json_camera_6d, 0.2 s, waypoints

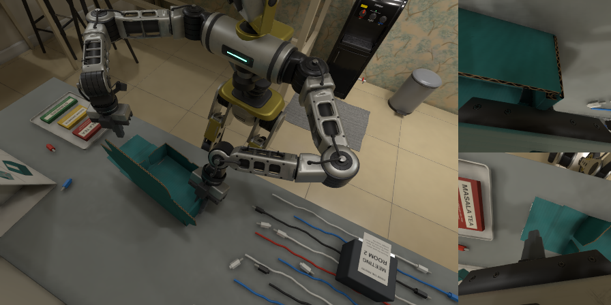R -365 -64 783, -8 56 83, 100 8 4, 0. L -93 172 731, -35 80 49, 80 53 -28, 10. Base. Camera 1579, 8 -55 -83
{"right": {"position": [-0.365, -0.064, 0.783], "rotation": [0.049, -0.827, 0.560, 0.996, 0.084, 0.038], "gripper": 0.000}, "left": {"position": [-0.093, 0.172, 0.731], "rotation": [0.480, -0.297, 0.826, 0.803, 0.528, -0.277], "gripper": 0.010}, "base": [0.000, 0.000, 0.000]}

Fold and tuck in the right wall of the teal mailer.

{"right": {"position": [-0.389, -0.057, 0.795], "rotation": [0.280, -0.785, 0.553, 0.957, 0.275, -0.094], "gripper": 0.000}, "left": {"position": [-0.095, 0.187, 0.751], "rotation": [0.474, -0.281, 0.834, 0.802, 0.529, -0.278], "gripper": 0.009}, "base": [0.000, 0.000, 0.000]}
